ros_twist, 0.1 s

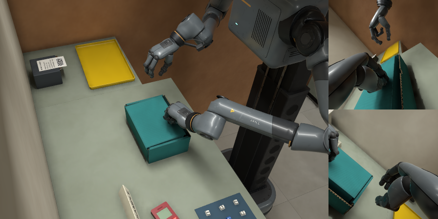R 405 -145 172, 26 2 -96, 96 9 26, 27, tips 17 25 123, 25 69 124, 6 68 125, -13 41 67. L 420 48 102, 12 -41 -91, -25 87 -42, 0, tips 16 -49 121, 24 -53 125, 6 -50 124, -13 -42 58. Base. Camera 837 774 979, -33 -63 -70, -91 42 5

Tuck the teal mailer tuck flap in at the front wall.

right_twist: {linear: {x: 0.047, y: -0.099, z: 0.006}, angular: {x: 0.01, y: 0.10, z: 0.24}}
right_gripper: {position: 0.029}
right_thumb: {thumb_x: 0.000, thumb_y: 0.000, thumb_z: 0.000}
right_index: {index_x: 0.000, index_y: 0.000, index_z: 0.000}
right_middle: {middle_x: 0.000, middle_y: 0.000, middle_z: 0.000}
right_ring: {ring_x: 0.000, ring_y: 0.000, ring_z: 0.000}
left_twist: {linear: {x: -0.003, y: 0.004, z: -0.017}, angular: {x: 0.00, y: 0.00, z: 0.00}}
left_gripper: {position: 0.000}
left_thumb: {thumb_x: -0.005, thumb_y: 0.025, thumb_z: 0.015}
left_index: {index_x: 0.005, index_y: -0.010, index_z: 0.005}
left_middle: {middle_x: 0.000, middle_y: -0.010, middle_z: 0.005}
left_ring: {ring_x: -0.001, ring_y: 0.000, ring_z: -0.010}
cmd_vel: {linear: {x: 0.000, y: 0.000}, angular: {z: 0.00}}
